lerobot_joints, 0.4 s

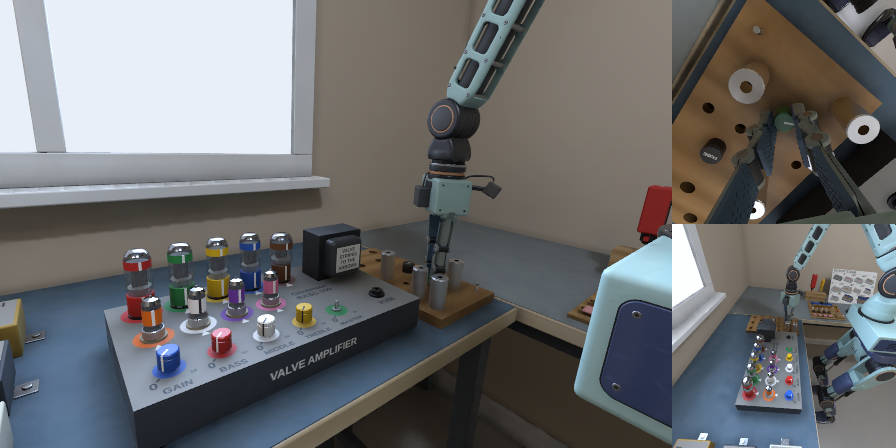R joints 36 40 17 118 -25 25 -55, 422 -153 55, 0 1 -100, -82 57 0, 20. Torso joints 388. Base. Camera 51 382 297, 76 -60 -24, -61 -79 5
{"j1.pos": 36.3, "j2.pos": 39.9, "j3.pos": 17.3, "j4.pos": 118.3, "j5.pos": -25.5, "j6.pos": 25.4, "j7.pos": -54.8, "grip.pos": 15, "t1.pos": 388.0, "forward.pos": 0.0, "left.pos": 0.0, "turn_left.pos": 0.0}

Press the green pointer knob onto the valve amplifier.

{"j1.pos": 39.9, "j2.pos": 28.8, "j3.pos": 24.5, "j4.pos": 119.8, "j5.pos": -19.6, "j6.pos": 35.3, "j7.pos": -58.4, "grip.pos": 7, "t1.pos": 387.9, "forward.pos": 0.1, "left.pos": -0.1, "turn_left.pos": 0.0}
